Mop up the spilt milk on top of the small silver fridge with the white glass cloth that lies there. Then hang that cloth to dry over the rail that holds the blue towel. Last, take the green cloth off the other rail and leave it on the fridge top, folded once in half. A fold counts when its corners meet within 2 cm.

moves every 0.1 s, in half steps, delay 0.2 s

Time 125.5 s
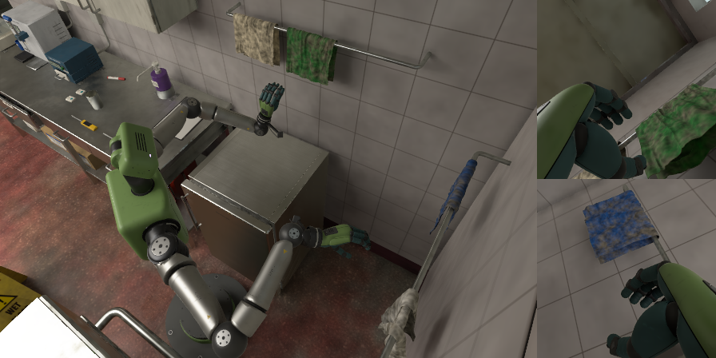C552 R548758374563574475576448539050t515514624i521579625m504579625r488580621l472581609e454751304 L493741555557438554520574564050t515486625i521421626m504421625r487421622l472418609e392757551

R502500548525474510500
R501502549525474510500
R501502549526474511500
R501500551528476510500
R501500551529478508500
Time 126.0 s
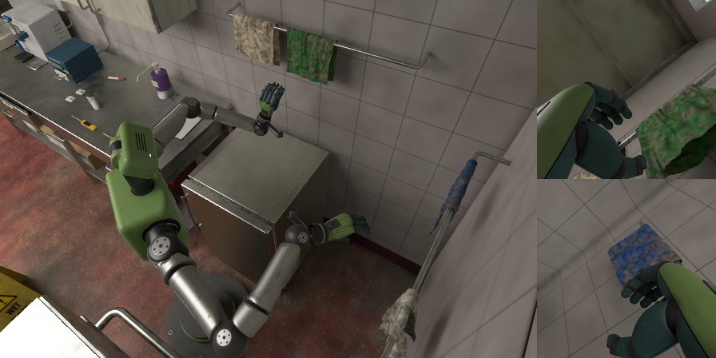C552 R548758389557582508571446545050t515514624i521579625m504579625r488580621l472581609e455751304 L493741555557438554520574564050t515486625i521421626m504421625r487421622l472418609e392757551

R502502553529478508500
R502502553530478510500
R501502554530480510500
R497502555530480507500e514498515
R492502558531480504500
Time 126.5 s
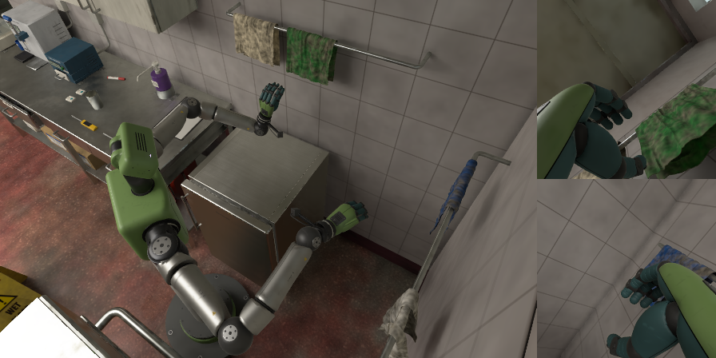C552 R548758405544580541567440545050t515514624i521579625m504579625r488580621l472581609e458752307 L493741555557438554520574564050t515486625i521421626m504421625r487421622l472418609e392757551

R485500559531482504500
R480502562530482502500
R476500566531480500500 L501498502
R472500568531482500500 L507494514
R470502569532484501500e524540528 L512488528
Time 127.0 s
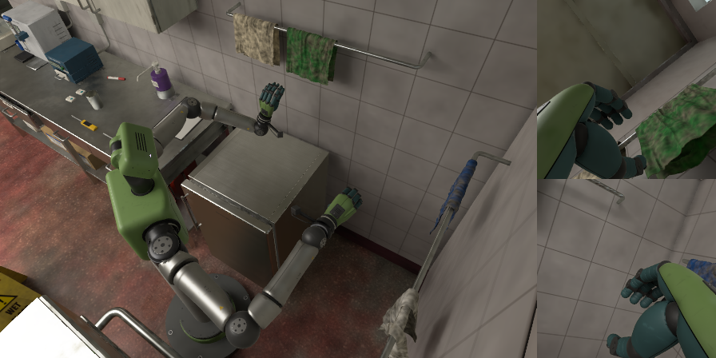C552 R543758422531565569561431538050t515514624i521579625m504579625r488580621l472581609e463753311 L493741555557438554520574564050t515486625i521421626m504421625r487421622l472418609e392757551

R469502567532484501500e524566533 L516486535
R474502563530486501500e521578536 L517484536
R474500563528488501500e518588545 L517482538500498500500
R470500569531488504500 L518482540
R467504576534488505500 L518480540
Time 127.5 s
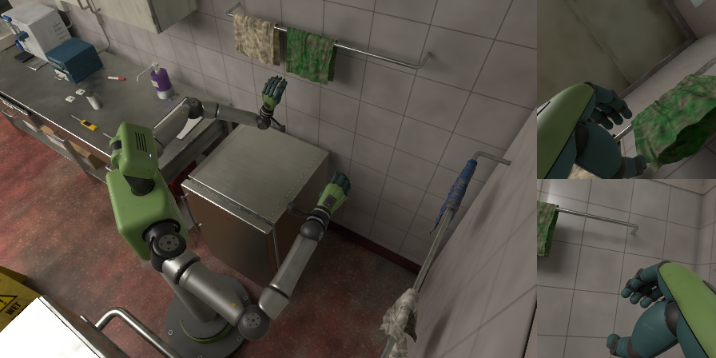C552 R535757441518542589557422525050t515514624i521579625m504579625r488580621l472581609e469766320 L497738563557438554520574564050t515486625i521421626m504421625r487421622l472418609e394757550

R470502576535490507500 L515478533
R467500580536492509500 L508474520
R463502582536492509500 L504474512
R462502585535494511500 L504476503
R462500587534496514500 L503476496
